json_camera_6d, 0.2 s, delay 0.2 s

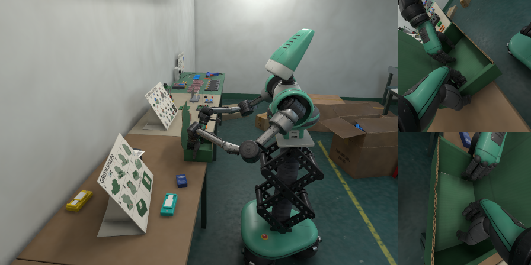R 5 75 1767, 3 82 58, -63 47 -63, 39, tips 15 22 124, 21 79 126, 4 72 125, -12 73 122, -28 75 109. L -24 136 1599, -12 95 30, -12 28 -95, 23, tips 15 -31 123, 21 -69 125, 4 -68 125, -12 -66 122, -28 -66 109. Base. Camera 824, 0 -91 -41
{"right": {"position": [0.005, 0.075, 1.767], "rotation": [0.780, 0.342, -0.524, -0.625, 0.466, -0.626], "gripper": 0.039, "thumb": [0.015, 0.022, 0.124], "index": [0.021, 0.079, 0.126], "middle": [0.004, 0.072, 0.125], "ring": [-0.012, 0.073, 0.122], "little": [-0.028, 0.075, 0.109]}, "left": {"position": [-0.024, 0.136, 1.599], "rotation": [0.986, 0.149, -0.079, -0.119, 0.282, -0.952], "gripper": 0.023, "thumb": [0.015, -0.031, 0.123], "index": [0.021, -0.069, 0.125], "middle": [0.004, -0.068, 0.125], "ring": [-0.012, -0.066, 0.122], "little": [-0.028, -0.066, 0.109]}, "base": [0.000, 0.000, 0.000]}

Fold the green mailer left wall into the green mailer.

{"right": {"position": [0.009, 0.086, 1.776], "rotation": [0.781, 0.337, -0.525, -0.622, 0.496, -0.606], "gripper": 0.036, "thumb": [0.015, 0.021, 0.124], "index": [0.021, 0.072, 0.126], "middle": [0.004, 0.073, 0.125], "ring": [-0.012, 0.073, 0.122], "little": [-0.028, 0.074, 0.109]}, "left": {"position": [-0.024, 0.138, 1.596], "rotation": [0.986, 0.144, -0.078, -0.120, 0.309, -0.944], "gripper": 0.006, "thumb": [0.017, -0.045, 0.119], "index": [0.021, -0.058, 0.122], "middle": [0.004, -0.063, 0.123], "ring": [-0.012, -0.064, 0.121], "little": [-0.028, -0.065, 0.109]}, "base": [0.000, 0.000, 0.000]}
